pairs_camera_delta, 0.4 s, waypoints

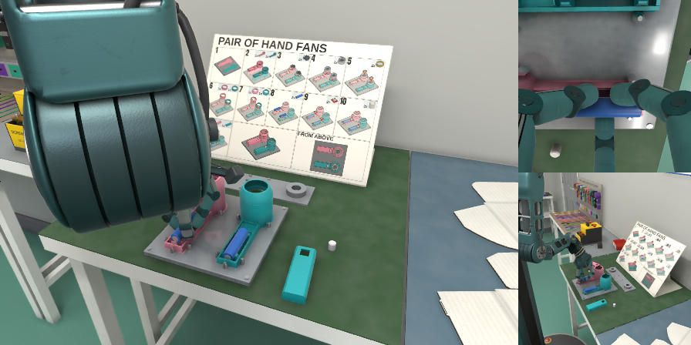R -119 90 602, 1 86 52, -78 33 -53, 18, tips 0 -15 150, 13 7 150, -19 11 153. Base. Camera 422, 0 -86 -51

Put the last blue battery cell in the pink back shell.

position x=+0 y=-1 z=-1 rotation rx=+0.0 ry=+0.0 rz=-0.1 grip=+13 thumb thumb_x=+0 thumb_y=-9 thumb_z=+3 index index_x=+8 index_y=+5 index_z=+2 middle middle_x=-1 middle_y=+1 middle_z=-1 | base forward=+0 left=+0 turn_left=+0.0
